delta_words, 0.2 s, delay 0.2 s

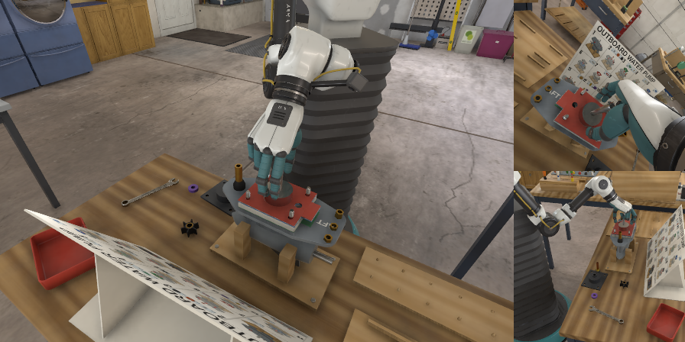R 45 330 408, 0 100 0, -45 0 -89, 65, tips 15 7 125, 23 87 125, 6 87 125, -10 40 66, -22 39 59. Base. Camera 562, 1 61 79, 100 -1 0

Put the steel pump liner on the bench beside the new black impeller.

R down 25 tipaway 0 close 2t500502500i500498500m500498500r500500499l500500500 B500500500
